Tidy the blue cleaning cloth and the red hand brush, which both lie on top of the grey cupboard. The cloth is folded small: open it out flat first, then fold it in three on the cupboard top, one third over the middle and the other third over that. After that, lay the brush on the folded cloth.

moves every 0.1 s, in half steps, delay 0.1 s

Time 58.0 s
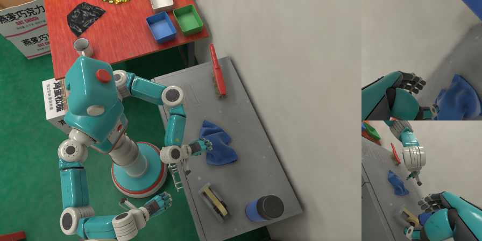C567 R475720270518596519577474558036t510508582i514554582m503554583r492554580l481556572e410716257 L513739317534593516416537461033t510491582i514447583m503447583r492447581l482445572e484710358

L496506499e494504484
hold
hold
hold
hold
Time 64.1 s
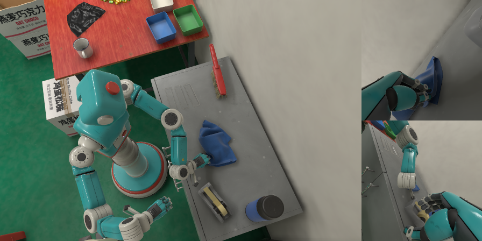C567 R474735268515598514572479566036t510508582i514554582m503554583r492554580l481556572e418737259 L518773315536591522423542452000t509471583i515467583m503468585r492472580l482470572e481733349

hold
hold
hold
hold
hold
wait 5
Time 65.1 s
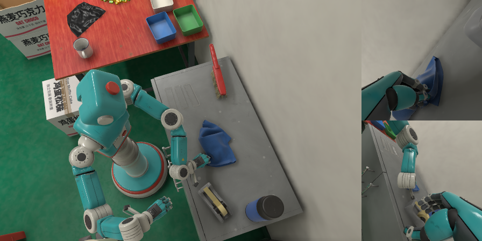C567 R474735268515598514572479566036t510508582i514554582m503554583r492554580l481556572e418737259 L518773315536591522423542452000t508470582i514467583m502467585r492472580l482470572e481733349

L506480508497510505500
L515462514495520511500
L519458521495528513500
L521462524495532513500
L517470523497534512500
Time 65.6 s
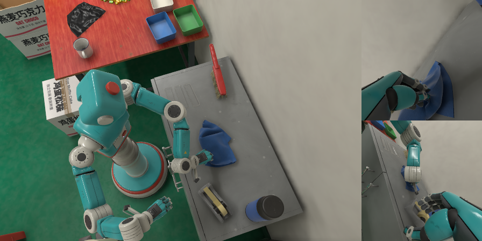C567 R474735268515598514572479566036t510508582i514554582m503554583r492554580l481556572e418737259 L521767317533593515415536461000t508470582i514468583m502467585r492472580l482470572e485728356

L512478517499534510500
L511484515502534509500e508482543
L512484517500534508500e506482541
L512484517499534510500
L514484518501536511500
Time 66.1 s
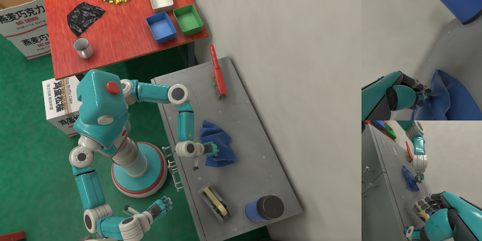C567 R474735268515598514572479566036t510508582i514554582m503554583r492554580l481556572e418737259 L525762321527596505404527490000t507470582i514468583m502467585r492472580l482470572e489722370

L514486518501536511500
R502502509500502500500 L514486520499534510500
R527510534498514501500 L514484520499534510500
R554518563497526505500 L514484518502534509500
R569524577497534505500 L514486518502534509500
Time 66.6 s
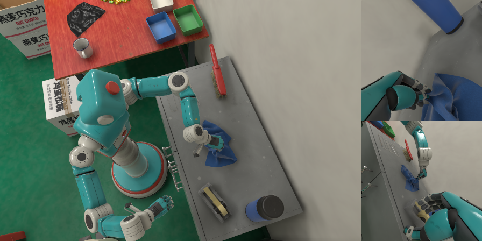C567 R475735270515598514573480565036t510508582i514554582m503554583r492554580l481556572e419738260 L528758325519598499403519518000t507469582i514468583m502466585r492472580l482470572e489720382

R571524580497534505500 L514486518499534510500
R569526579497534505500 L514484518499534510500
R565528576497534503500 L512484517500532508500
R559532570497536505500 L507490512501520504500
R553536567499536506500
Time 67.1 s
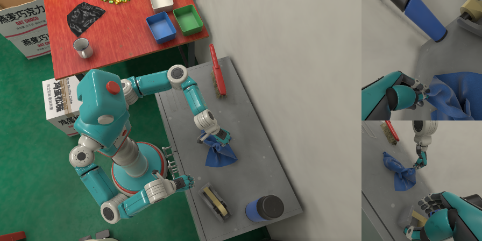C567 R495743291512599506591486538036t510508582i514554582m503554583r492554580l481556572e433740268 L533754330508600495414509550000t507468582i514468582m501466586r492472580l482470572e488720388

R552538565499536506500 L496498499500502500500
R550538562499538506500
R550538562499538506500
R545536559499534506500
R526522535499522504500
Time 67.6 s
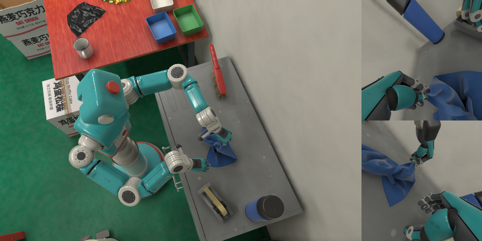C567 R510753308507600500600493505036t510508582i514554582m503554583r492554580l481556572e446740283 L533754330507600495416509553000t507468582i514468582m501466586r492472580l482470572e488720389

R505506512
hold
hold
hold
hold
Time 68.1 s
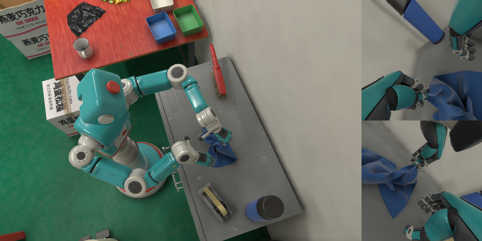C567 R514756313505600499600495496036t510508582i514554582m503554583r492554580l481556572e449740289 L533754330507600495416509553000t507468581i514468582m501466586r492472580l482470572e488720389

hold
R495498497 L494498499
hold
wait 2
R510536509501512504500e509500521
R524570518502524507500e515496539 Le500494492
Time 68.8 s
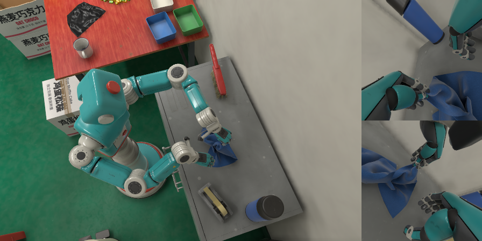C567 R514757313505600499600495495036t510508582i514554582m503554583r492554580l481556572e449740289 L533754330507600495416509553000t507467581i514468582m501466586r492472580l482470572e488720389

R524574518502524507500e516494543
R517562513501518504500e513494540
R507548506500510502500e510496527
R500534500500504500500e505498514
R496518499
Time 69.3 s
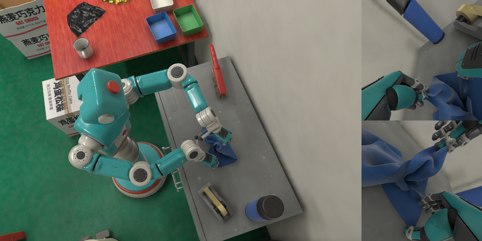C567 R519774316500600500598500479036t510508582i514554582m503554583r492554580l481556572e452739297 L533754330507600495416509553000t507467581i514468582m501466586r492472580l482470572e488719388

hold
hold
Rt500505500i500495500m500495500r500495500l500495500
hold
Rt500505500i500495500m500495500r500495500l500495500
Rt500504500i500496500m500495500r500495500l500495500
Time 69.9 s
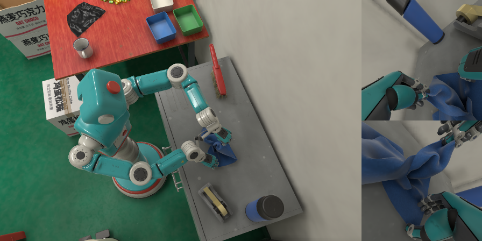C567 R519776317500600500598500479028t510512582i514550582m503550583r492550580l481551572e452739297 L533754330507600495416509553000t507467581i514468582m501466586r492472580l482470572e488719388

R494500499t500504500i500496500m500495500r500495500l500495500
Rt500504500i500496500m500495500r500495500l501495500
R494502499t500504500i500496500m500496500r500495500l501495500
Rt500505500i500496500m500496500r500495500l500495500
R494502499i500496501m500496501r500495500l500495500
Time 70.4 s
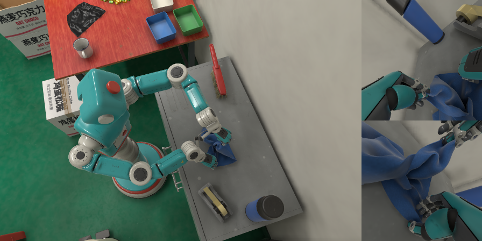C567 R519776316500600500598500479017t510517582i514544582m503543582r492543580l482544572e452739297 L533754330507600495416509553000t507466581i514468582m501466586r492472580l482470572e488719388

Rt500505500i500496501m500496501r500495500l500495500
Rt500506500i500495500m500496501r500495500l500495500
Rt500506500i500493500m500495500r500495500l500495500
Rt500506500i500493500m500495500r500495500l500495500
Rt500506500i500493499m500495500r500494500l500494500
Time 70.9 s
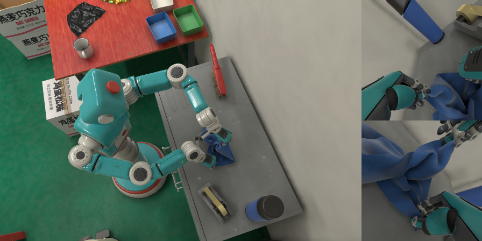C567 R520776316500600500598500479003t510524583i514538584m503536583r492535581l482537572e452739297 L533754330507600495416509553000t507466581i514468582m501465586r492472580l482470572e488719388

Rt500507500i500492498m500495500r500494500l501495500
Rt500508499i500493498m500495500l501496500
Rt500506498i500496498m500498499
R494504499t501516495i499492497m500495498
Rt502525490i498488494m501493496
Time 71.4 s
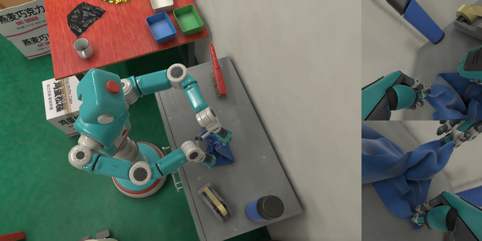C567 R519775316500600500598500479000t510524584i515533583m502533583r492529581l482531573e452739298 L533754330507600495416509553000t507466581i514468582m501464586r492472580l482470572e488719388

R494502500t503530487i497486493m501491496
hold
hold
hold
Rt502528487
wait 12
R496484499
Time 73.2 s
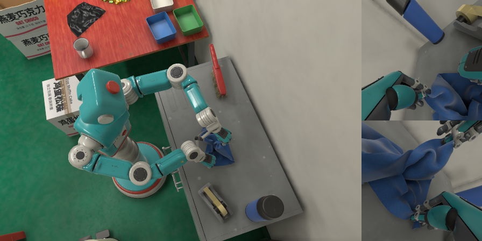C567 R519775316500600500598500479000t511526583i515533583m503533584r492529581l482530572e452739297 L533754330507600495416509553000t507466581i514468582m501464586r492472580l482470572e488719388

R496468499e505476497
R494458499e506464493
R494460500e503466497
R494474499
hold
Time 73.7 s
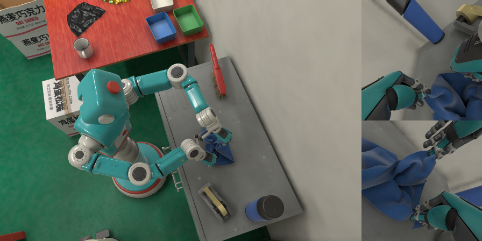C567 R519768316500600500598500479000t511526583i515533583m503533584r492529581l482530572e453733296 L533754330507600495416509553000t507466581i514468582m501464586r492472580l482470572e488719388

R494496499
hold
hold
Li498512494
hold
R493484496499492496500 L494486507500498500500
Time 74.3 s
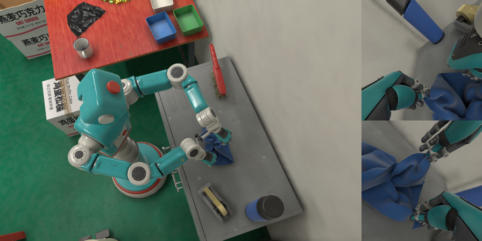C567 R519767316500600500598500479000t511526583i515533583m503533584r492529581l482530572e453732295 L533754330507600495416509553000t506466581i514469582m501464586r492472580l482470572e488719388

R490462491497478487500 L491468518500496500500
R487448486494470482500e485478455 L489454526500496500500
R485444486494466482500 L489452528500496500500
R485442486494466482500 L489452528500494500500
R487442486495466480500 L489450528500494500500
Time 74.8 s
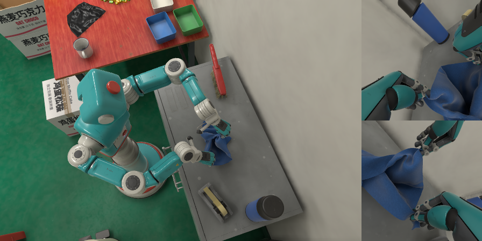C567 R518756314513599498599487502000t511526583i515533583m503533584r492529581l482530572e450729287 L531744336507600495414509550000t506465581i514469582m501464586r492472580l482470572e486716393

R487444486495468480500 L489450528502496500500
R487444486495468480500 L489450528502496500500
R487444484494466482500 L487452528500494500500
R485444484494466482500 L483452527502494500500
R484444482491468479500 L478452523501494502500
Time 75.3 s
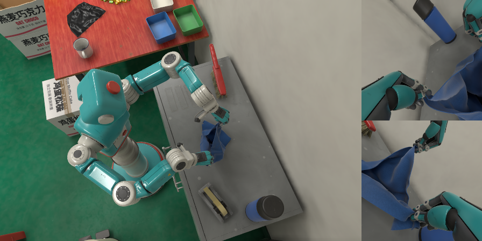C567 R516741310530595499590472532000t511526583i515534583m503532583r492529581l482530572e445725278 L529732343507600496411508546000t506465581i514469582m501464586r492472580l482470572e483712397

R482446481487472478500 L474454520503492505500
R481446479483474477500 L470454519502492507500
R481446479483474477500 L468454519504492509500
R479446478483474477500 L468456519504492509500e490474498
R479448476481474477500 L468456519502492507500
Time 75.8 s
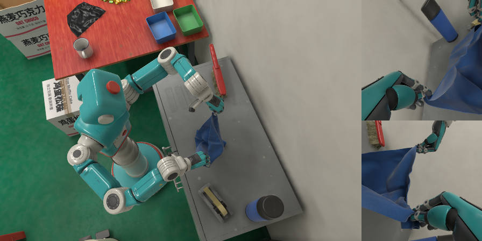C567 R512726305549587497572461558000t511526583i515534583m503532583r492529581l482530572e439722272 L522720349501600499408502540000t506465580i514470582m501464586r492472580l482470572e481707399

R479448476481476477500 L468454519502492507500
R479446476483476477500 L468456519504492507500
R479446476483474477500 L468456519504492507500
R479448476481474477500 L469458517502492507500
R481448477481474477500 L473464516503494505500
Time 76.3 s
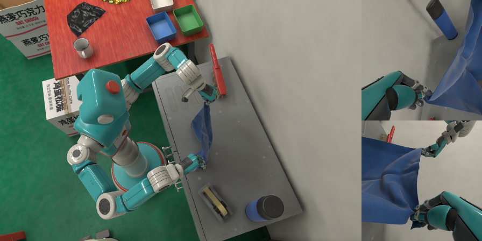C567 R508712298567574498547460579000t511526583i515534583m503532583r492529581l482530572e435719268 L515708354495600501406495533000t506465580i514470582m501464586r492472580l482470572e478701399

R481450479483476479500 L478470513503494505500
R485464484487482484500 L483478508t506483491
R492482492
R495496497499498498500
R496500499
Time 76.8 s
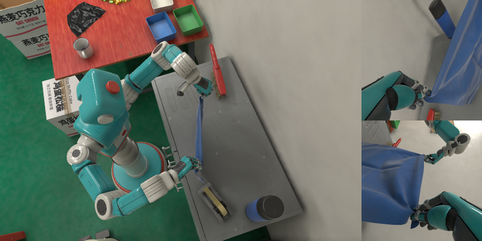C567 R506703295577564502529464589000t511527583i515534583m503533584r492529581l482530572e434717268 L511702357492600502405491529000t506464580i514470582m501464586r492472580l482470572e476698398

hold
hold
hold
hold
hold
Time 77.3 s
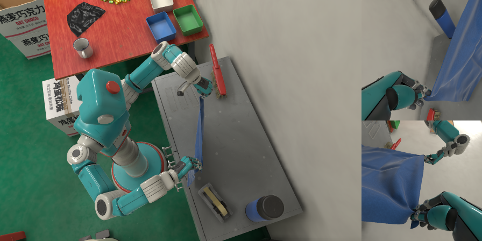C567 R506703295577564502528464589000t511527583i515534583m503533584r492529581l482530572e434717268 L511702357492600502405491529000t506464580i514470582m501463587r492472580l482470572e476698398

hold
hold
hold
hold
hold
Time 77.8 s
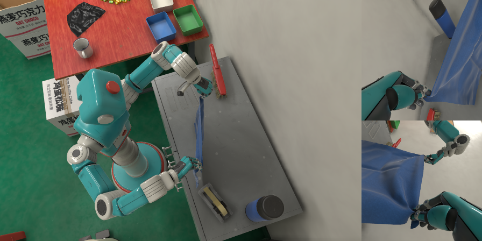C567 R506703295577564502528464589000t511527583i515534583m503533584r492529581l482530572e434717268 L511702357492600502405491529000t506464580i514470582m501463587r492472580l482470572e476698398

hold
hold
hold
hold
hold
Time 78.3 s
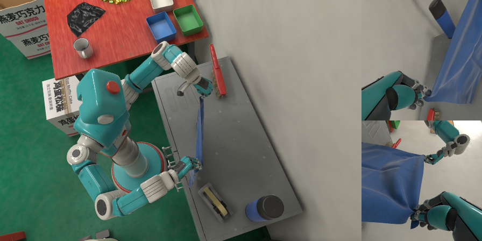C567 R506703295577564502528464589000t511527583i515534583m503533584r492529581l482530572e434717268 L511702357492600502405491529000t506464580i514470582m501463587r492472580l482470572e476698398

hold
hold
hold
hold
hold
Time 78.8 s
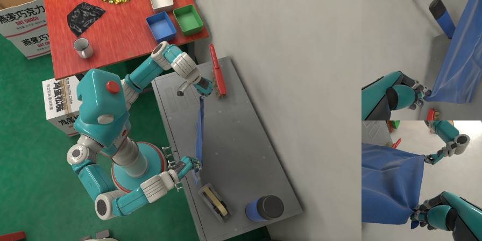C567 R506703295577564502528464589000t511527583i515534583m503533584r492529581l482530572e434717268 L511702357492600502405491529000t506464580i514470582m501463587r492472580l482470572e476698398

hold
hold
hold
hold
hold
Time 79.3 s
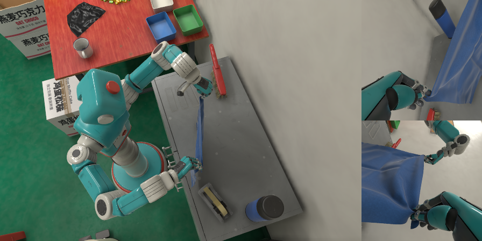C567 R506703295577564502528464589000t511527583i515534583m503533584r492529581l482530572e434717268 L511702357492600502405491529000t506464580i514470582m501463587r492472580l482470572e476698398

hold
hold
hold
hold
hold
hold
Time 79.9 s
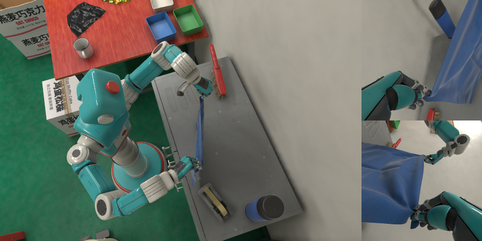C567 R506703295577564502528464589000t511527583i515534583m503533584r492529581l482530572e434717268 L511702357492600502405491529000t506464580i514470582m501463587r492472580l482470572e476698398

hold
R479500493494498507500 L465498493502496509500
R462496488488494514500 L432496485504492516500
R452494486486494515500 L417494479504492517500
R450494485484494515500 L417496479504492517500e488480489
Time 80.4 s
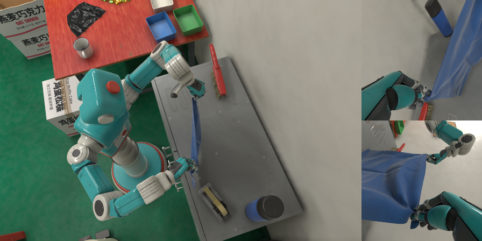C567 R501702293573568501528470591000t511527583i515534583m503533584r492529581l482530572e433716267 L502702355485599504405484525000t506464580i514470582m501463587r492472580l482470572e475697398

R452496488483492516500e483480496 L416496481503490519500e486478488
R453494488485492517500 L416496481503490519500e484474488
R453494488486492515500 L418496481505492520500e481472487
R453494488484492515500 L418496481505492520500e479472484
R453494488484492515500 L418494481503490519500e482474483
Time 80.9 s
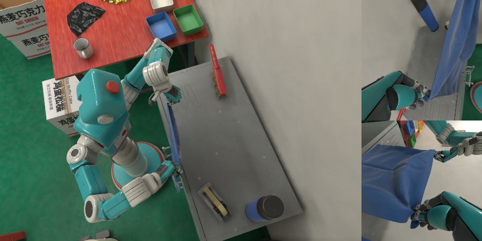C567 R488701290563578495524487596000t511527583i515534583m503533584r492529581l482530572e428711265 L480701349467594505407467517000t506464580i514470582m501463587r492472580l482470572e471690396

R457500489486492515500 L424500483504490517500e485480484
R475528494493490521500 L451526490
R492556498498490526500 L480552497
R502572500498490531500 L498564501500500502500
R501576502498490531500 L501566504
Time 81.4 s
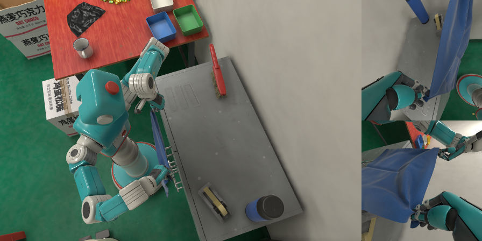C567 R482709287547588494516498599000t511527583i515534583m503533584r492529581l482530572e426711264 L467708346458591505410458511000t506464580i514470582m501463587r492472580l482470572e469688395

R500574502501490529500 L499566504
R500572502501488529500 L498566501
R505568503498488531500 L503560505
R513560507499490527500 L512552509
R523546516501498511500 L524540518499498498500
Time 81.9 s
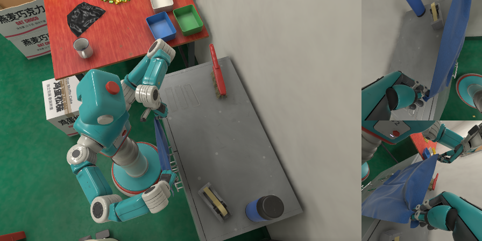C567 R482728288522598497506502600000t511527583i515534583m503533584r492529581l482530572e431718265 L469725347458591505410458511000t506463580i514470582m501463587r492472580l482470572e473694399

R530532522504504493500 L537528526499494496500
R536522530504506484500e516510510 L547516533499492496500e499526529
R544514532504508483500 L555508535500492494500
R547512533506508483500 L557508535500492494500
R548516531506508485500 L558514533501492496500
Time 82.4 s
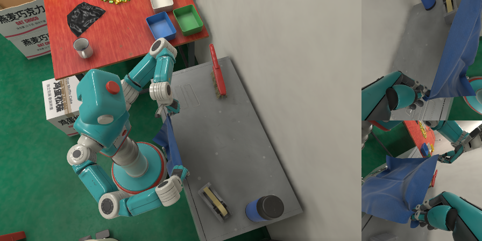C567 R491735294527596499509498600000t511527583i515534583m503533584r492529581l482530572e436722268 L479730353461592502408460507000t506463580i514470582m501463587r492472580l482470572e474702406

R547522528506512483500 L556522531501492496500
R547526526508516484500 L555528528501492496500
R547528524508518484500 L553532526501492496500
R548532522508518484500 L554536524499492496500
R545534519508520484500 L550538521499492496500
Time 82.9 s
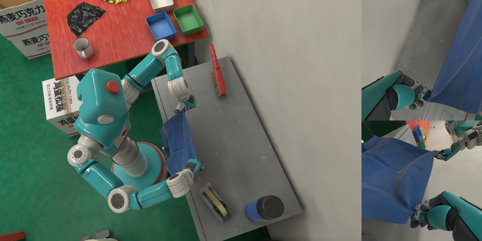C567 R507742302542591501521489597000t511527583i515534583m503533584r492529581l482530572e441727273 L497738362463593500407463499000t506463580i514470582m501463587r492472580l482470572e474710411

R541536518508518484500 L547540520501492496500
R533538515509516488500 L539544516501494496500
R528540511508514494500 L534548513
R524542510507512496500 L528550511500498498500
R520544509507510496500 L524552510
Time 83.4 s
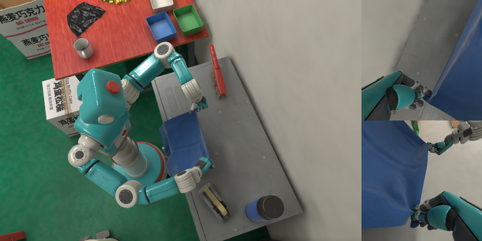C567 R517751306551586501533479592000t511528583i515534583m503533584r492529581l482530572e445734278 L508749366466594498406466494000t506463580i514470582m501463587r492472580l482470572e475715412

R519546507508510494500 L521554507500498500500
R519544507508512494500 L521552507500496500500
R519544507507512496500 L523552508
R519544507505512495500 L523552508500498500500e512506486
R518544509507510496500 L523552508498496500500e515506483
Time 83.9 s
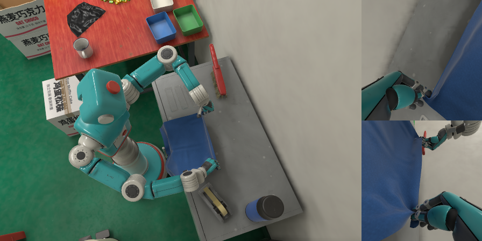C567 R525765309555584501542471586000t511528583i515534583m503533584r492529581l482530572e447741285 L516765369465594497407465492000t506463580i514470582m501463587r492472580l482470572e477720411

R516540508507510496500 L521548507
R507524506 L511530505
L502510500500500498500
hold
hold
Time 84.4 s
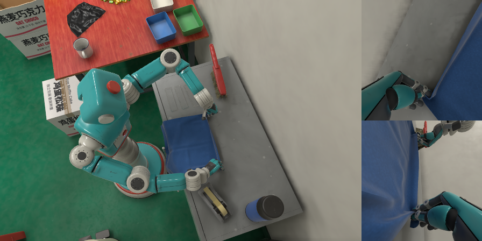C567 R529772310557582501546467583000t511528583i515534583m503533584r492529581l482530572e449743293 L520773370466594496407466490000t506463580i514470582m501463587r492472580l482470572e479721409

hold
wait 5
R492498500
L496498501500500498500t506487493i499508496m503513493r499498501l499498500
L494498500502500492500t504502500i500496500m501502496r498489502l497492502
L494498499501500488500t504521503i501481502m501486498r498478501l498478501
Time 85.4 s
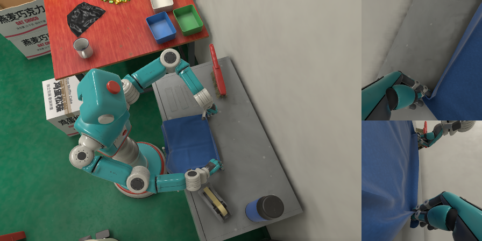C567 R529772310557582501546467583000t511528583i515534583m503533584r492529581l482530572e449743292 L520773370466594496406466490000t506463580i514470582m500463587r492471580l482470572e479721409

L496498499501500486500t504530503i501475501m503483497r501476499l500477500
L496498501501500486500t505534502i500475500m502485497
L496498501501500486500t502520499m502490498r502491499l501492499
L494498499501500486500t501507499i500496499m501496499l501495499
L494498499501500486500l501497499
